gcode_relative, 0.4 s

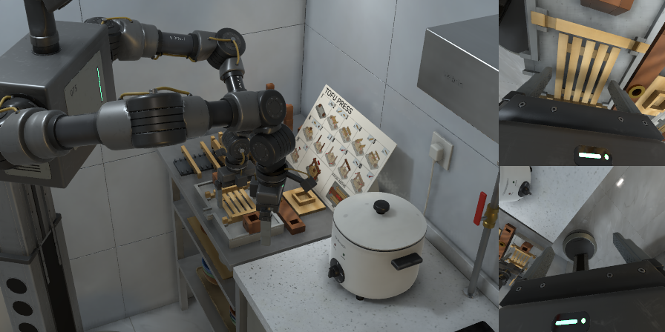R 617 -177 373, 0 0 -100, 0 -100 0, 110. L 436 300 57, 0 0 -100, 81 58 0, 106. Base. Camera 791 -1318 1316, -16 81 -56, 98 19 0

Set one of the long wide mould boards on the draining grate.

T2 G91 G1 X-17.1 Y57.9 Z36.1 A2.8 B1.5 C-0.5 S105.8
